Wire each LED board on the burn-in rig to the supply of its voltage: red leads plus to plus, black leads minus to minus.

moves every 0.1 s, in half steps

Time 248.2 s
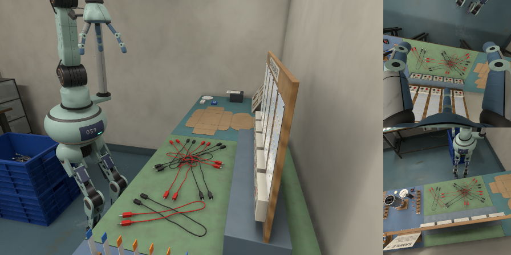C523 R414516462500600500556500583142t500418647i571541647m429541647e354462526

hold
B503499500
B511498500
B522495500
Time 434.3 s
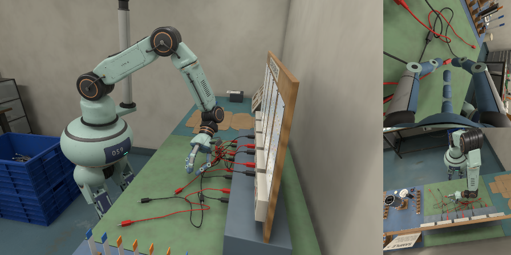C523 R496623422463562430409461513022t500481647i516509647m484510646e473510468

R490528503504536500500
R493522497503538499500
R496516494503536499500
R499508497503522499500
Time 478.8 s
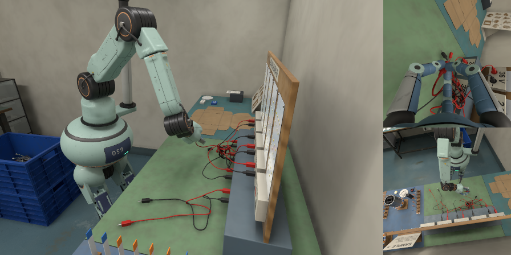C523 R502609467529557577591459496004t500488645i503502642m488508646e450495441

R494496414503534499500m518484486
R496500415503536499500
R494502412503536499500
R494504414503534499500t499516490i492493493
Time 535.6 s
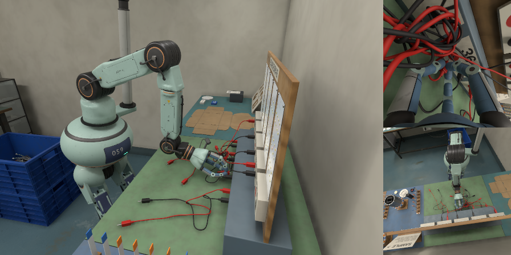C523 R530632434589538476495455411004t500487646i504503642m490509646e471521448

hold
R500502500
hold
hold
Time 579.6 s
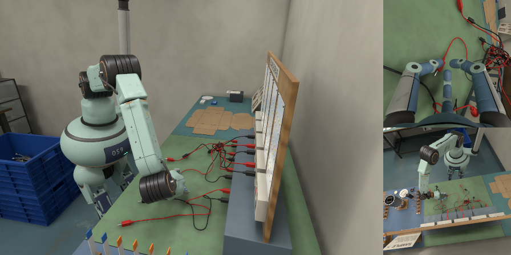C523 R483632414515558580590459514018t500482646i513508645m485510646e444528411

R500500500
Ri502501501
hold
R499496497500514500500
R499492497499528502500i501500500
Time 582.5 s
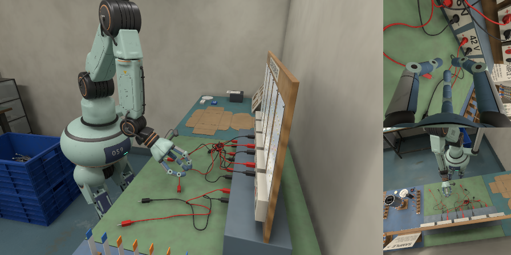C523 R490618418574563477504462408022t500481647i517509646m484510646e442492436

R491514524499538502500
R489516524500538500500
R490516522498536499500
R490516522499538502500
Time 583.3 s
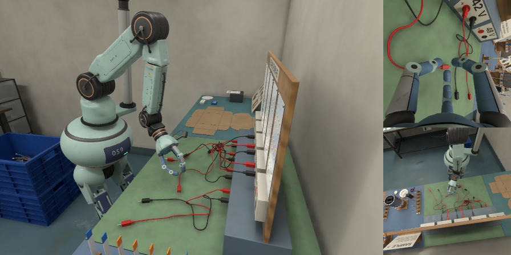C523 R485624426552564443458461418022t500481647i517509646m484510646e462498456

R494512511499536502500
R494510511499538502500
R496508509500538500500
R497508507500538500500
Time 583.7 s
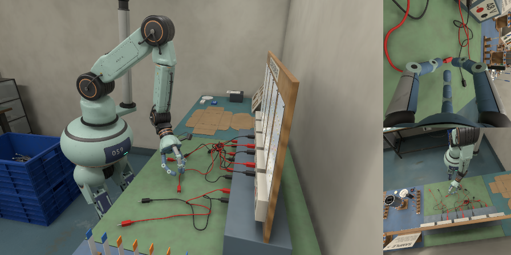C523 R483627428532564430435461435022t500481647i517509646m484510646e466500466

R498508506500538500500
R499506504502534501500
R499504504502522501500
hold
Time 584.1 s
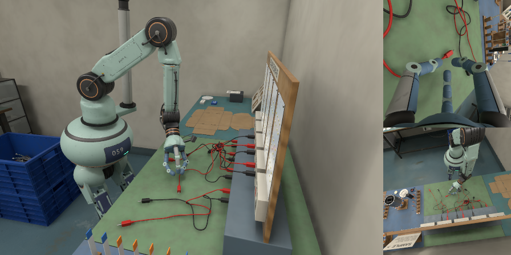C523 R482628429514564425421461452022t500481647i517509646m484510646e468501471

R500500500
hold
hold
hold
R505504470499502502500
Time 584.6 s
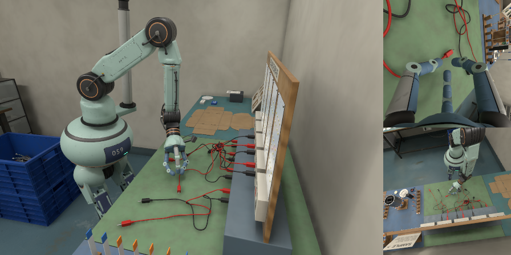C523 R482628428514564425421461452022t500481647i517509646m484510646e468501471

R510510444499504502500
R509520448
R506528466
R504524478
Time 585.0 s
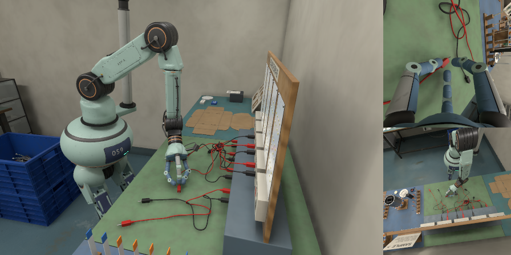C523 R483633418512564424421460454022t500481647i517509646m484510646e469505463

R503518482
R501512485
R502508490t500505500i496498500m504497500
R502504494
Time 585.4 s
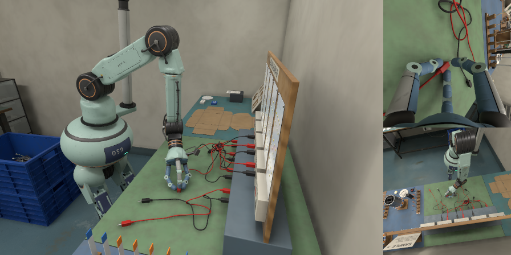C523 R484635415512564424421460454021t500482647i516509647m484509646e470508461

R501504498t500505500i496498500
R500506500i496498500
R500506500t500499500i496498500m499500500
Rt500502499i497499498m503497498
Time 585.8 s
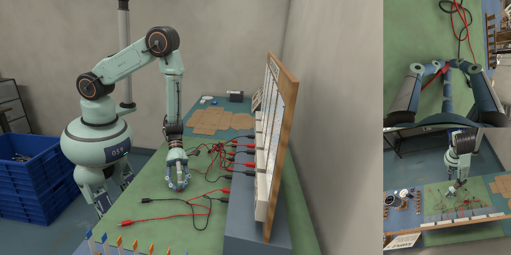C523 R484636415512564424420461454012t500486646i511506647m486509647e470509460

Rt500505498i493496496m508493496
Rt500509496i490494493m514490492
Rt500509496i490494494m514490492
R497496501t500509496
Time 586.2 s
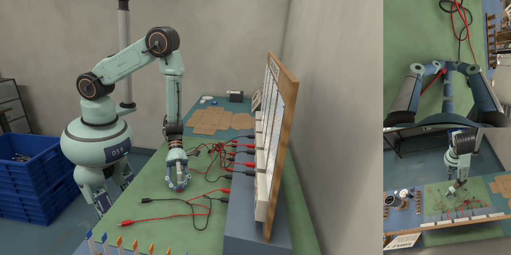C523 R484636415512564424420461454006t500488646i505503643m489509646e470509460

R497488503i494497497
R498478506t500508497i498499499m510490494
R500472506t500506497i500501500m508491495
R500482506
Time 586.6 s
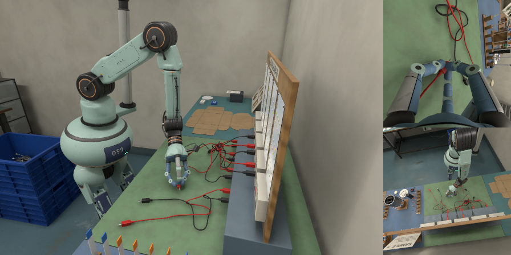C523 R484631416512564424421461454005t500488646i504502642m489509646e468505462

Rm508490494
R500500500
hold
hold
hold
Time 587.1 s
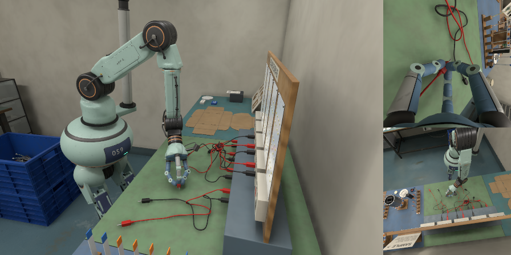C523 R484631417512564424421460454006t500487646i504503642m489509646e468504462

R500486494496486499500t500512494i495497497m513486491
R501472485494470498500t500516491i489493492m519483485
R504464472496464499500t500517491
R510460457496464499500i490494493m519483485
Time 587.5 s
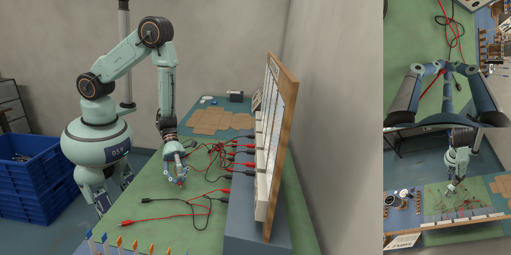C523 R485626413526562426430460441003t500488646i502502641m489508646e464500458

R515462444495464496500i492495495
R518468434495464496500
R521478433497464497500t500518489i490494493m521481482
R524484430497462497500t500520488i488493491m523480480
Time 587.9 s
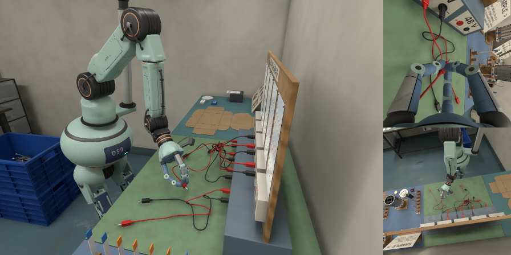C523 R490619400546559434447459426003t500488646i502502641m489508646e453495445

R525494428497462497500t500522486i486492489m525479478
R529500428496464494500
R532508431498464495500i487492490m525478478
R535516434498462495500
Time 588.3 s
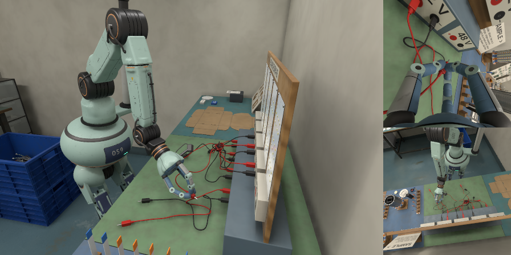C523 R497619386564556448467458415003t500488646i502501641m489508646e445498432

R538522438498462495500
R543526443498464495500
R544528452498464493500
R541526464500466494500t499521487i488493491
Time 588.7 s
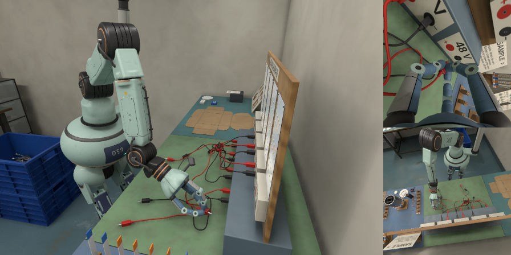C523 R506624374579552467490458410003t500488646i502501641m489508646e442509420

R533520474500470496500
R525512484499478497500t499522486m525477477
R514506492501488498500
Rt499517490i495497497m519480483
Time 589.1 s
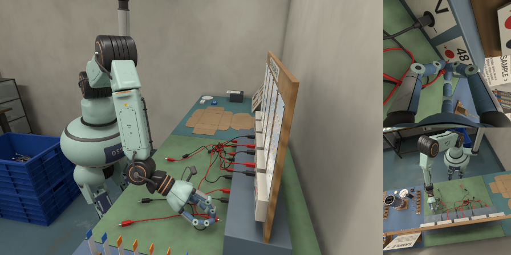C523 R512627371584550480504457410003t500488646i502501641m489508646e441516415

R502500501t499516491i497498498m517480484
Rt499516491
Rt499516491m518480484
hold
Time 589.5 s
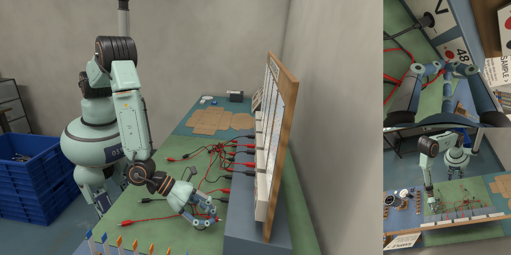C523 R512627371584550481504458409003t500488646i502501641m488507646e441516415

hold
R503500499t499517491i497499499
hold
Rt499517490i498499499
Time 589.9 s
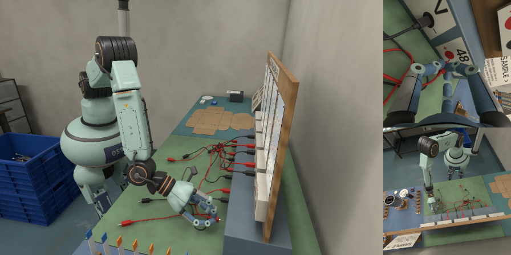C523 R512627371584550481504458409003t500488646i502502641m489507646e441516415

hold
hold
Rt499517490i499500500
hold
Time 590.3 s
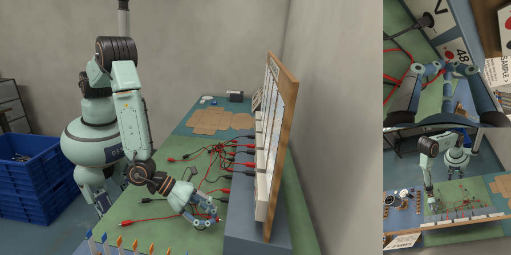C523 R512627371584550481504458409003t500488646i502502641m489507646e441516415

hold
hold
hold
R502502505500496504500
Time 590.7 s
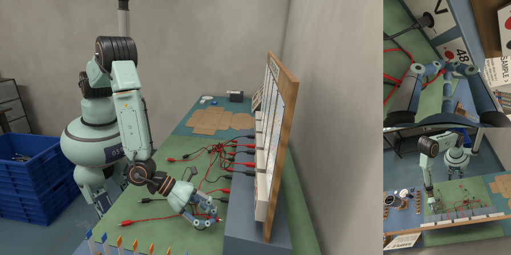C523 R512627371584550481504458409003t500488646i502502642m489507646e441516415

R507502509501494509500t499517490
R509500505502496507500t499517490
R509500499t499518489i498499499m519479482
R512500496t499519489i498498499m520478482
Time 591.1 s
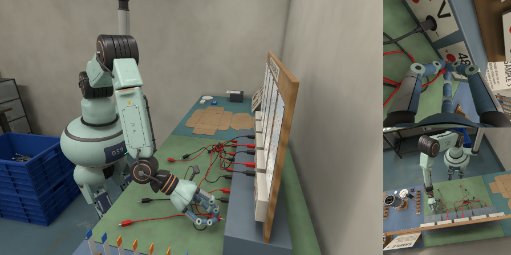C523 R514627372583554483509459409003t500488646i502502642m489507646e442515416

R514502497t499519489m520478481
R517502496t499519488
R522502493t499521487i496498498m522478479
R526502493t499523486i493496496m524477477
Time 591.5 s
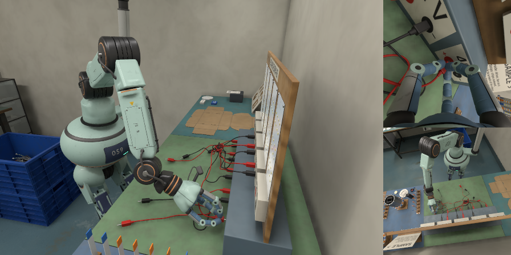C523 R517628371582554484509459409003t500488646i503502642m489507646e443517416

R526502493t499525484i490495494m527476474
R524504494t498524485i489494493m528475473
R512504496i481489483m529483477
R505504498
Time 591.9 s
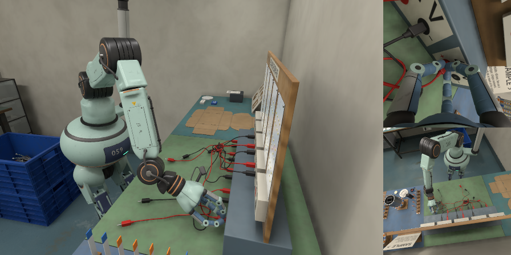C523 R519627371582554484509459409003t500488646i502501642m489507645e444517416

R498504499
R497504501
R498504499
hold
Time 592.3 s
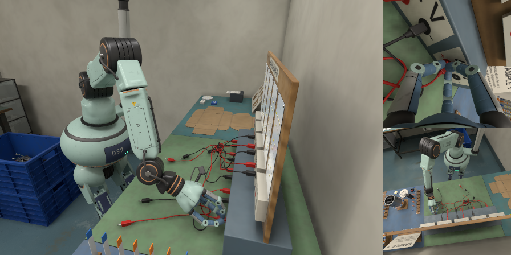C523 R518627371583554484509459409003t500488646i502502642m489508646e444517416

hold
R501502498t500512493i490494492m515489490
R503502499t500499500i499500500m501500500
Rt500498500i502501500m498501500
R498498499t500496500i504502501m497502500
R485482507t500492500i512507502m492504500
R471464519t500491500i513508503m491504500
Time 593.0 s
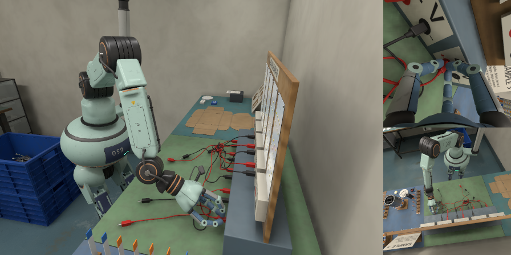C523 R517626371582554484509459409012t500483646i506504642m486510646e443515417

R467442537t500494500i512507503m494502500
R470430553t500501501i505503503m500498501
R477426566i502501502
R487430574m503498500
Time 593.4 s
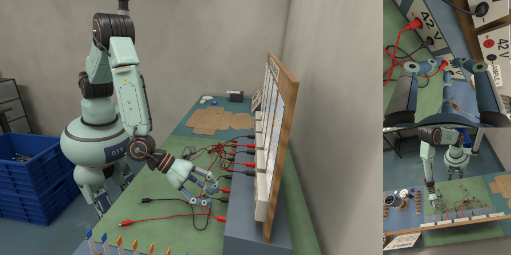C523 R511614380582554483508459409027t500478647i517510646m480511647e439499424

R496436580t500501500
R502442586
R507448590
R510452592i501500500
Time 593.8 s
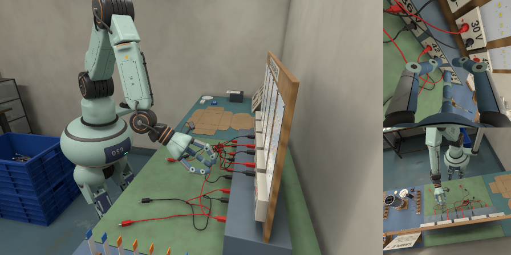C523 R510598400582554483508459409024t500480647i517510646m483510646e436485439

R512460592
R513466597
R512474599
R514480599
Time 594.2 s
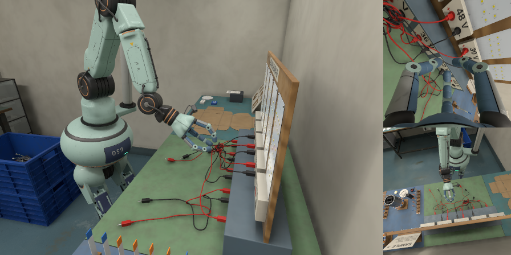C523 R513591421582554483508459409024t500480647i518510646m483510646e434476452

R515484602
R513490601
R513498601502506501500
R511506602502512501500
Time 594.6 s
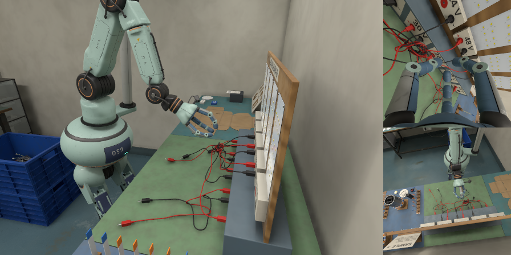C523 R515588440582554482508459409024t500480647i518510646m483510646e435473464

R510514604502514501500
R507522601501518503500
R504532598501520503500
R499540594501520503500
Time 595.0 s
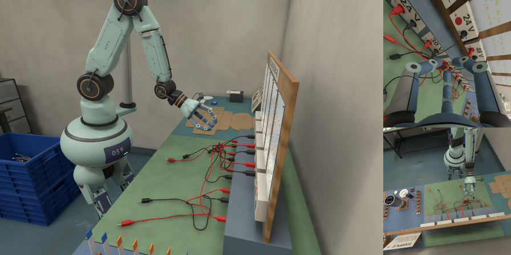C523 R517593465578556471495460409024t500480647i518510646m483510646e443475478

R495552588503520503500
R491562582503520503500
R487574570501518503500
R485580556501518503500
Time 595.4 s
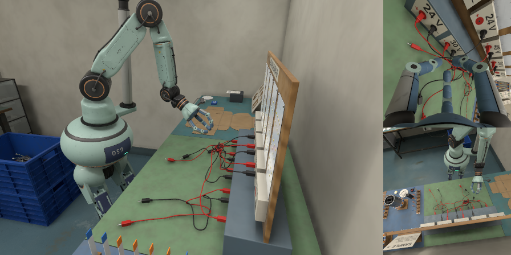C523 R514607483572558461483460410024t500480647i518510646m483510646e455485495

R484588543503520503500
R483588528503520503500
R486574514501520503500
R490554505501518503500
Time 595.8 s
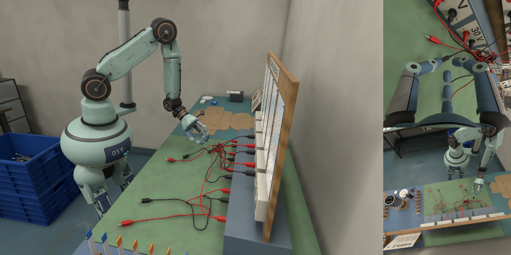C523 R511625489564560451470461413024t500480647i518510646m483510646e466501508

R496530500502510501500
R500508500502502501500
hold
hold
